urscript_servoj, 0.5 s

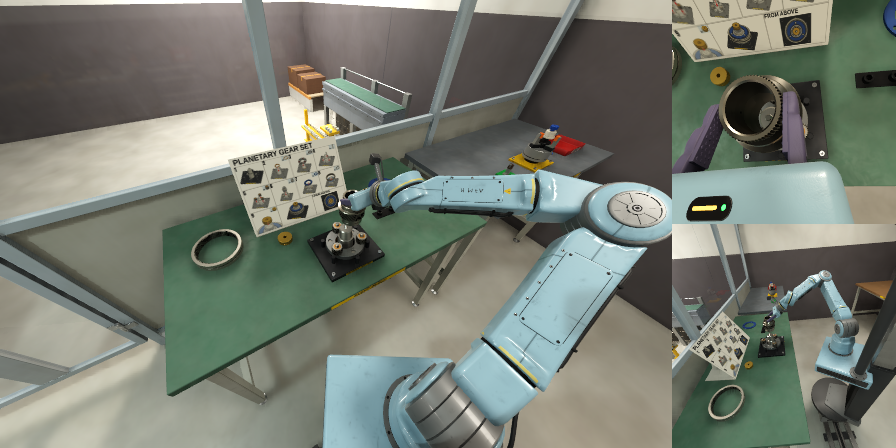R joints 54 58 97 126 81 -46 78, 560 125 248, 68 45 -57, 56 -83 1, 58. Torso joints 543. Base. Head 2 46. Camera 21 187 672, 70 2 -72, 3 -100 0
servoj([0.9408, 1.0076, 1.6908, 2.2066, 1.4199, -0.8105, 1.3689])
rq_move(48)
set_torso([0.543])
set_base([0.000, 0.000, 0.0000])
set_head([0.0281, 0.8007])

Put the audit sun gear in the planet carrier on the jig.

servoj([0.9107, 1.0231, 1.6814, 2.2279, 1.3760, -0.8083, 1.4057])
rq_move(82)
set_base([0.000, 0.000, -0.0002])
